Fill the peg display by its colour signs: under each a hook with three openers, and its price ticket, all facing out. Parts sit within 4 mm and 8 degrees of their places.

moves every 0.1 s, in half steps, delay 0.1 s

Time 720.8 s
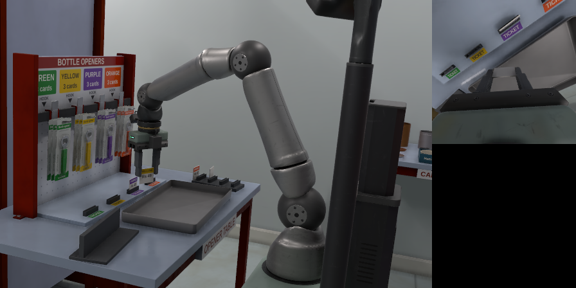C511 R453601625500600501566500575049e522510575

R429522461498440499500
R437526485499468502500
R449526503500488503500
R460524511
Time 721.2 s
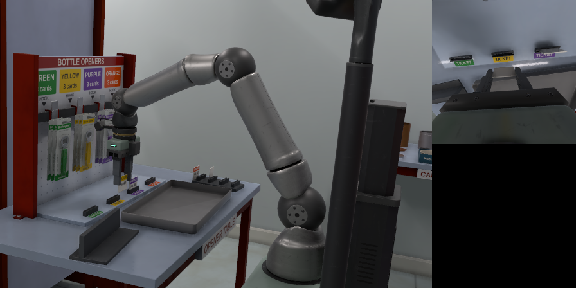C511 R438605618500600500534500594049e513514576

R474516510
R487510507500500500500
R493504502
hold
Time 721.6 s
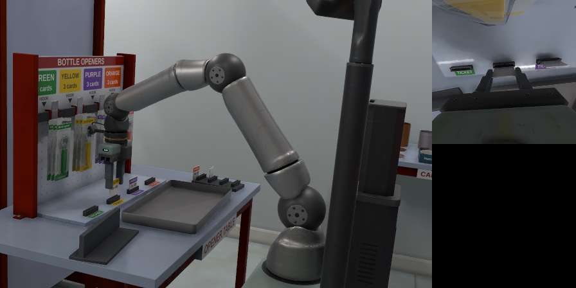C511 R433609620500600500533500594049e507518578

hold
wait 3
R500502500
R502504501500500503500
R502508501e498500493
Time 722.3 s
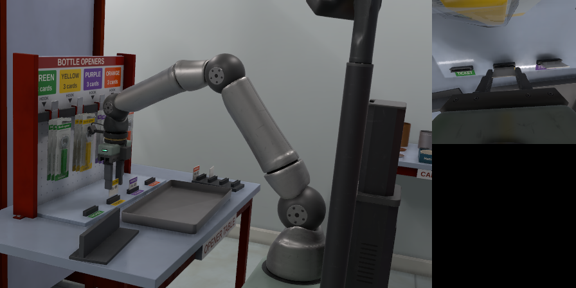C511 R433609620499600500533500594049e507519578

R500510500
R498514499
R502514501
R500514500
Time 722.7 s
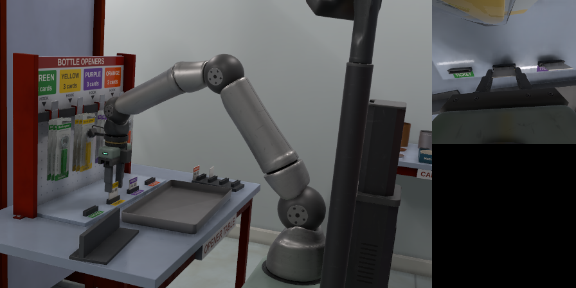C511 R433611620498600500533500594049e506519577

R500512500
R500510500
R500506500
hold
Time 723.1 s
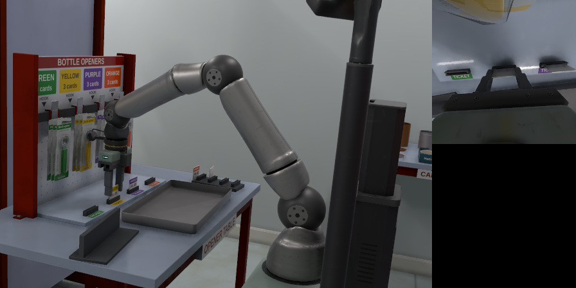C511 R433614620498600500533500594049e506520578

hold
R500500500500500500513
hold
hold
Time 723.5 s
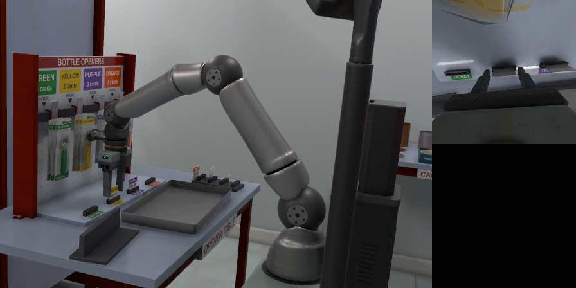C511 R433614620498600500533500594062e506520578

hold
hold
R504498498
R513490497
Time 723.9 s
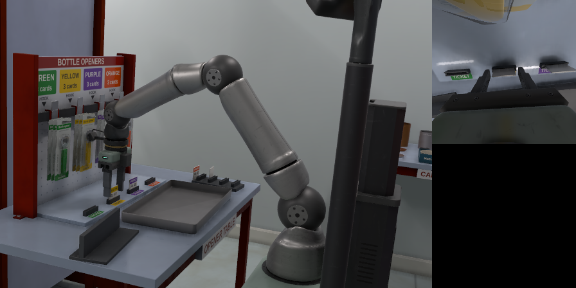C511 R433614620498600500533500594062e506520578

R528474491
R544460487
R555454485500506500500
R561456495500514500500
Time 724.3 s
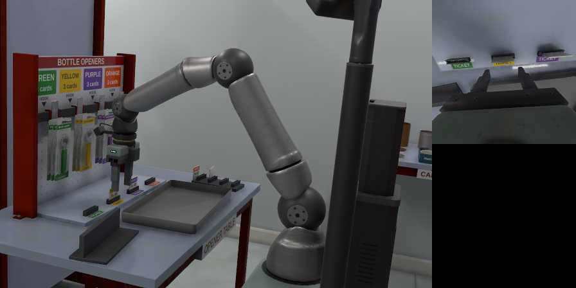C511 R441608618498600500534500594062e512515575

R561470523500536500500
R558486552498562499500
R560496579498584499500
R564500595500596500500
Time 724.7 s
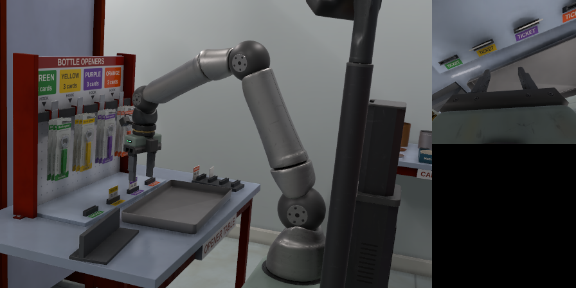C511 R452602623498600501558501581062e521510573

R568502601500602500500
R568504601498604499500
R567502602498606499500
R565502601500604500500
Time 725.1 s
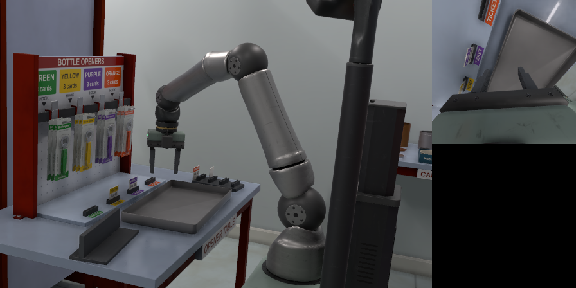C511 R469602648499600500600501508062e521511579

R568502601500604500500
R568504601500604500500
R567504602500604500500
R566502600500604500500
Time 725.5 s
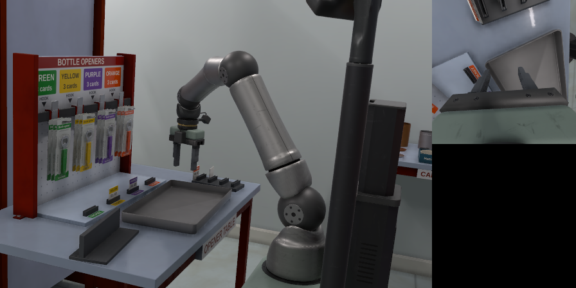C511 R482603667500600500581500441062e516517588

R566502600500604500500
R565504598501602498500
R558504588501590498500
R546502570500572500500
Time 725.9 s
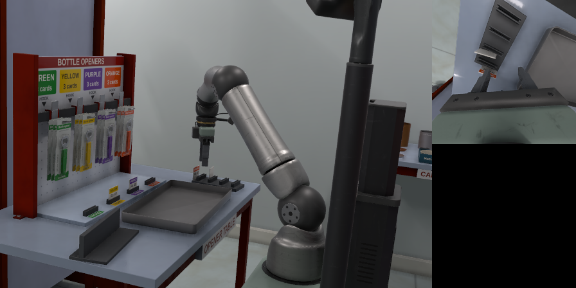C511 R498604692501600500505500400062e511527602

R530500545502546501500
R514502521502522501500
R504500508500510500500
R502500504
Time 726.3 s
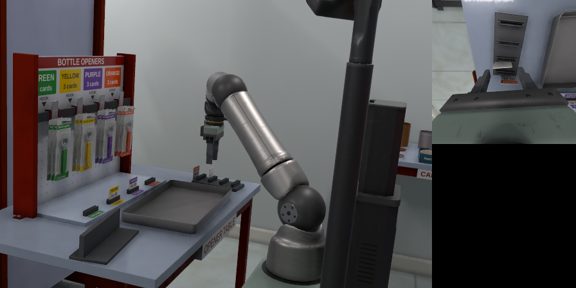C511 R504604701500600500475500403062e512533611

hold
hold
hold
hold
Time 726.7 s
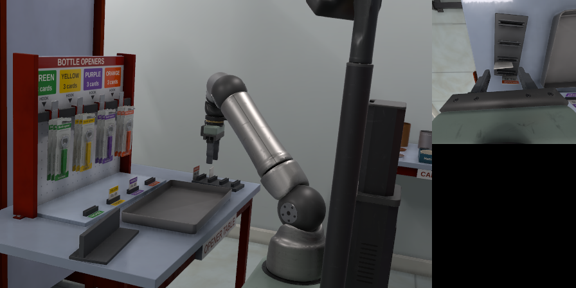C511 R504604701500600499474499403062e512534612

hold
hold
hold
hold
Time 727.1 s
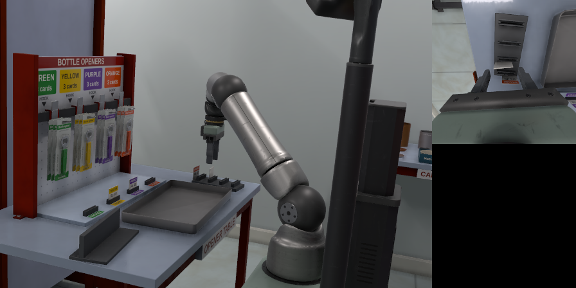C511 R504604701500600499474500403062e512534612

hold
hold
hold
hold
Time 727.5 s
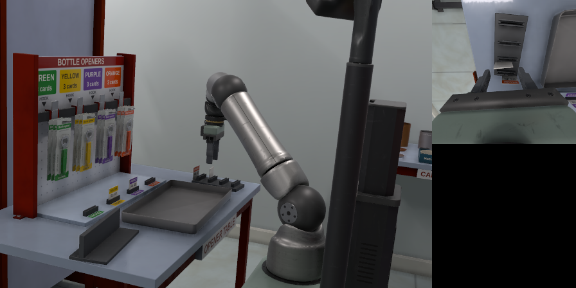C511 R504604701500600499474500403062e512534612

hold
hold
hold
hold
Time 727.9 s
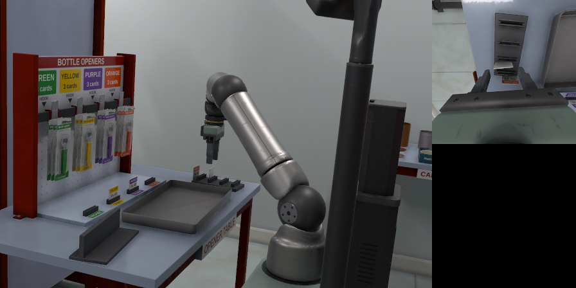C511 R504604701500600499474500403062e512534612

hold
hold
hold
R500504500
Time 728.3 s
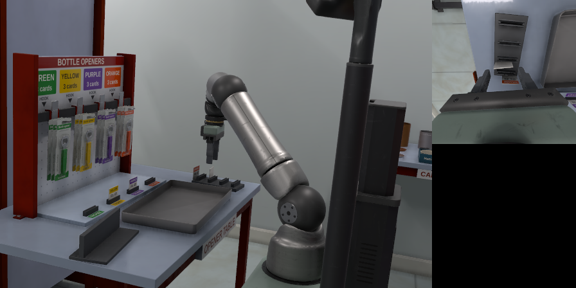C511 R504604701500600499474500403062e512534612

R500510500
R500522500
R500532500
R502538501501498498500
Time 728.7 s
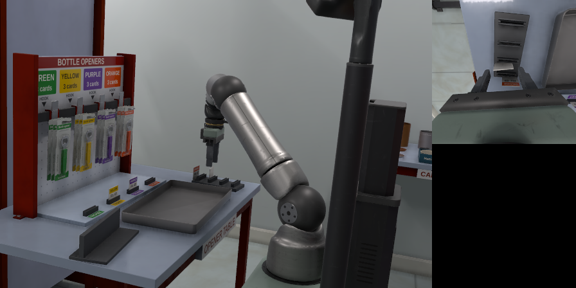C511 R504607701500600499474499403062e511534612

R502536501503498500500
R500526500
R500512500
hold
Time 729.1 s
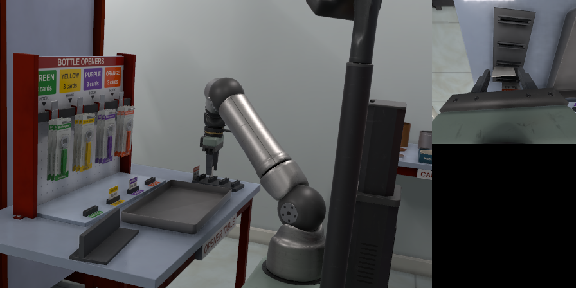C511 R504613701500600501475501403062e510536612

R500502500
hold
hold
R500500500500500500460
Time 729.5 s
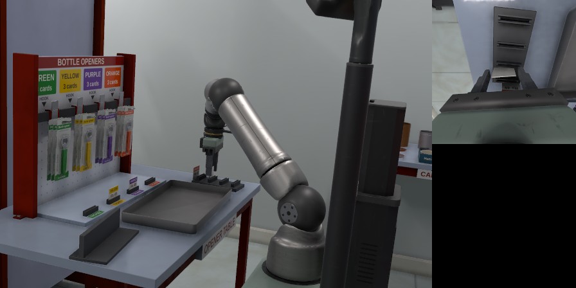C511 R504614701500600501475501403062e510536613

R500500500500500500460
R500500500500500500460
R500500500500500500490
R500498500500500500490
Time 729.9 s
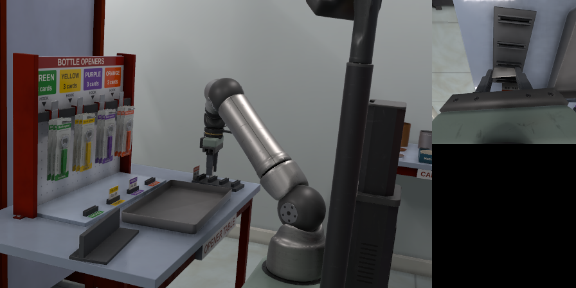C511 R504614701500600501475501403049e510536613

R500490500500500500490
R500478500
R500456500
R500438500
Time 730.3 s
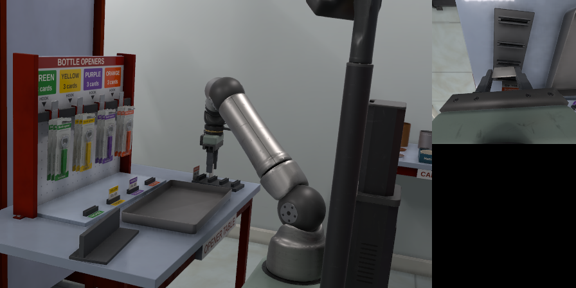C511 R504611701500600501475501403049e510535612

R495440491500492500500
R486454476500480500500
R467474445498458499500e495468452
R450492419498438499500
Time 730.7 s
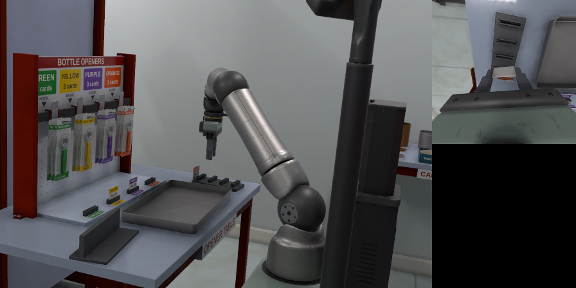C511 R502599697500600501486501401049e512531609

R439500397500422500500
R435502389500414500500
R431502385498412499500
R429502384498412499500
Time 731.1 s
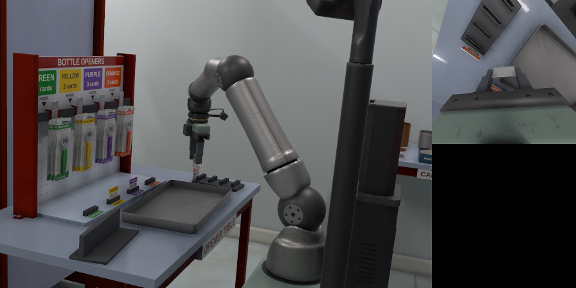C511 R488599674500600501546501411049e513520592

R430500382499410502500
R431502385499410502500
R431502385498412499500
R431502385498412499500
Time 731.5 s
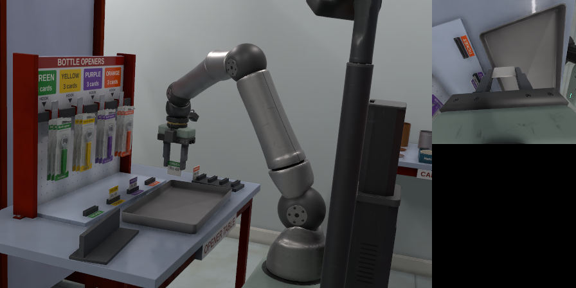C511 R472600648499600501592501461049e520512578

R431502385500412500500
R431502385500412500500
R432500384498410499500
R431502385497410500500
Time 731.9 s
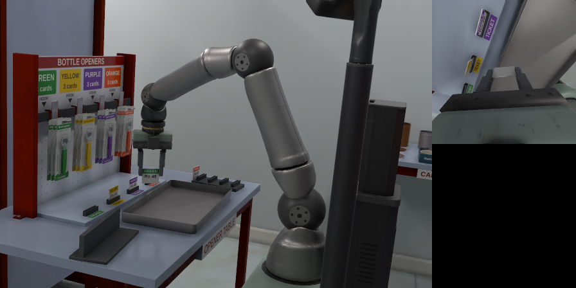C511 R457600622500600501596500528049e523509570

R428502385499412502500
R428504388500414500500
R428510404500422500500
R427518425500436500500
